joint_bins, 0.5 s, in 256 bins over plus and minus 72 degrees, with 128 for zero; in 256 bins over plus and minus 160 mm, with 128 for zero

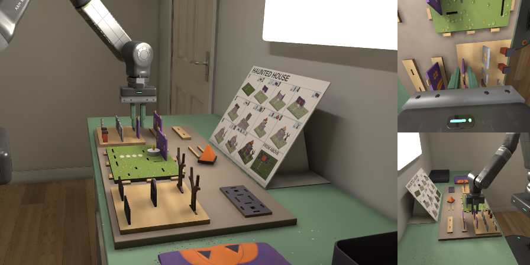R joints -13 46 91 0 43 113, 550 49 72, 0 0 -100, -99 17 0, 16. Torso joints 477. Base. Camera 165 -1072 366, 46 85 -26, 88 -47 4

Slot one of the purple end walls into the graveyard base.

128 128 128 128 128 128 1 128 128 128 128
